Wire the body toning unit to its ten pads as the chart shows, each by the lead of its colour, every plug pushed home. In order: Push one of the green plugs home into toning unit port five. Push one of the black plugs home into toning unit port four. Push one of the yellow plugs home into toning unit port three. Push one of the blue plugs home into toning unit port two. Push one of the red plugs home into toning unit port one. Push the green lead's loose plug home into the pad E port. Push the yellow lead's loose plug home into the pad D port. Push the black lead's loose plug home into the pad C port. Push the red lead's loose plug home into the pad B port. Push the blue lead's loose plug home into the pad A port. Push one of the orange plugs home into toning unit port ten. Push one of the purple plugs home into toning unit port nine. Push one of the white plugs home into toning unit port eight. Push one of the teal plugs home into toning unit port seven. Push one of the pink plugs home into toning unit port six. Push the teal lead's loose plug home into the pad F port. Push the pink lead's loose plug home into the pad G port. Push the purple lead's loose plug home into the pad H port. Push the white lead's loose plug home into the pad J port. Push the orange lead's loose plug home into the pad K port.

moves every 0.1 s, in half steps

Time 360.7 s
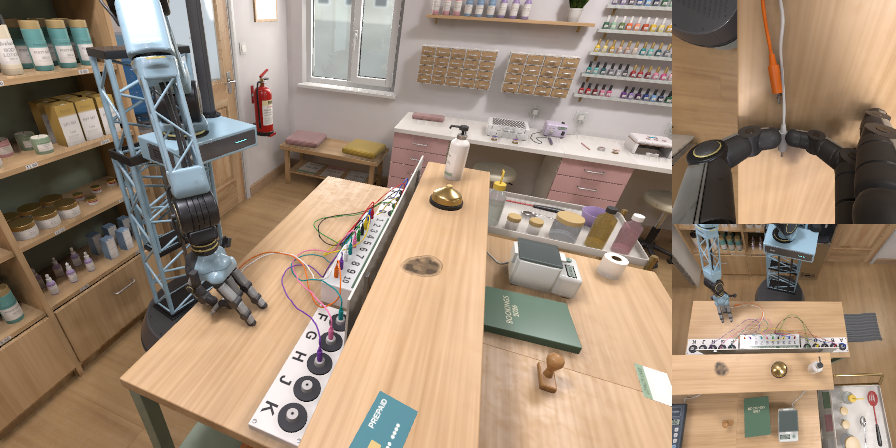C531 R430667422505600498596495472004t500484658i530609670m500512660r470607670e399494465

R500494500t500508496i500500499m500488493r500492504
R498482500i500501499r500492504
R495458492504504502500
R490426481508508499500t500507496i500504498r500494503
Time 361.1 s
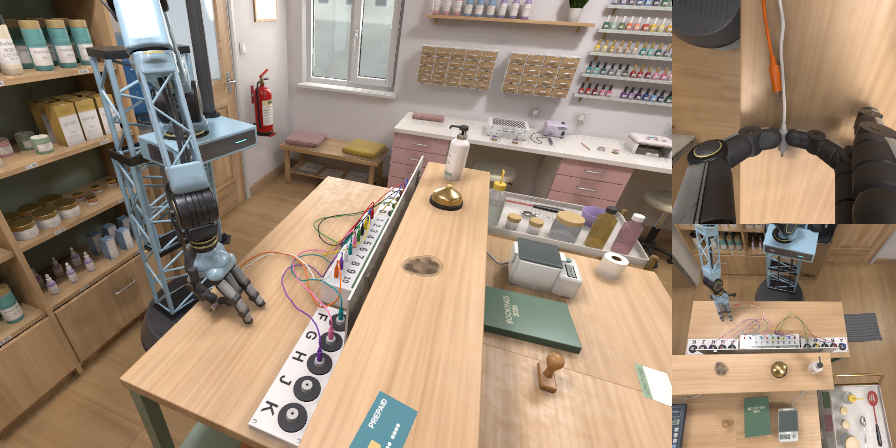C531 R430663421505600499595495471004t500485658i530604673m500512660r470599674e398492467

R492404459513514493500
R498398440521520488500
R515414424528526481500
R534442416532530475500i500499500
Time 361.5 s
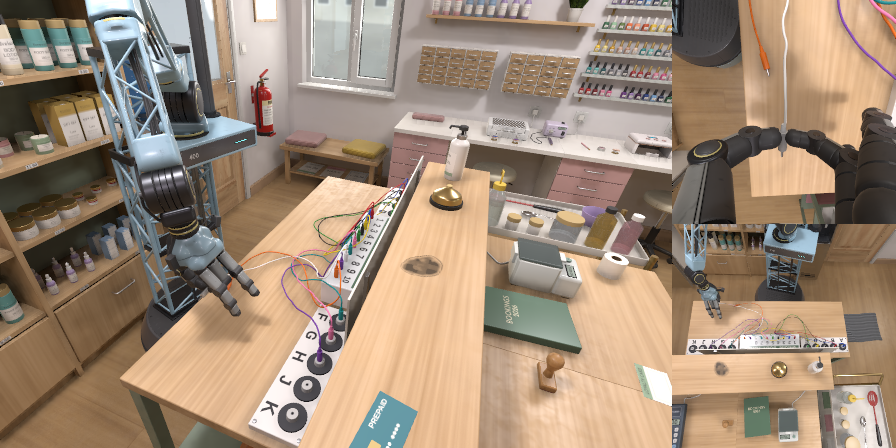C531 R430643411513599511590493457004t500485658i530608670m500512660r470595676e384488468

R548468415533532471500
R556482414531532471500i500497501
R561490418531532469500i500495503
R563496420529532467500i500493503
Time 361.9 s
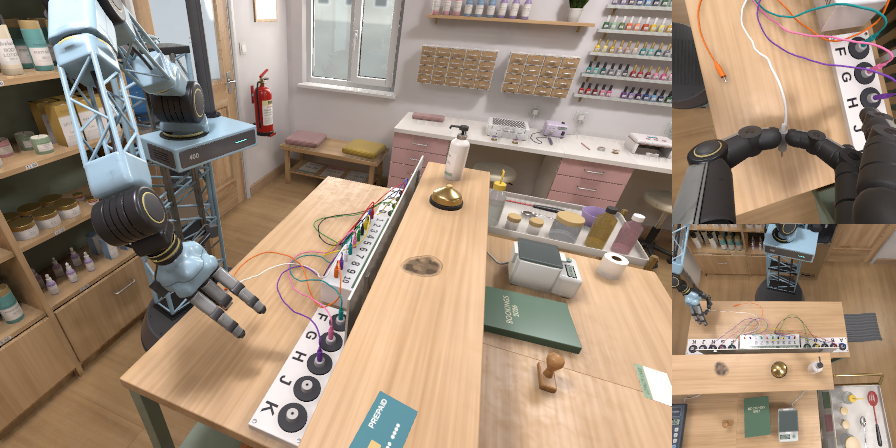C531 R442638394535590527576489436004t500485658i530604672m500512660r470595676e376503455

R563500420529532467500
R565502420529532467500i500496502
R565502422529534467500i500495502
R565504424529534467500
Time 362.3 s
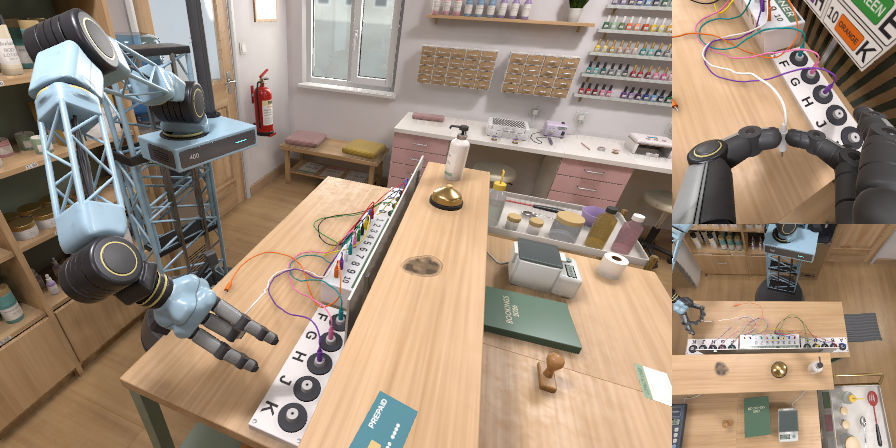C531 R456637378559573533558490419004t500485658i530597675m500512660r470595676e373526443

R565504428527534467500
R570506431525536468500
R573508439523538468500
R574512449519540468500
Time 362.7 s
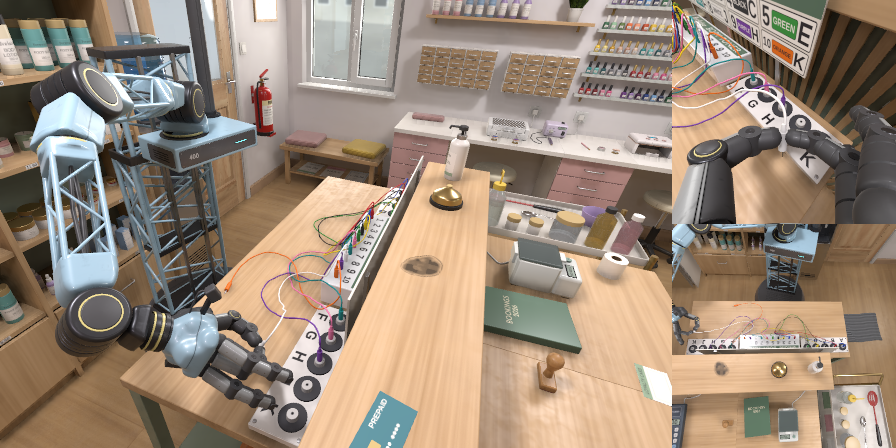C531 R470638363580552528535497406004t500485658i530594676m500512660r470595676e373547436

R579518464513542469500
R583522480509542471500
R572526495506536477500
R551528505503526486500
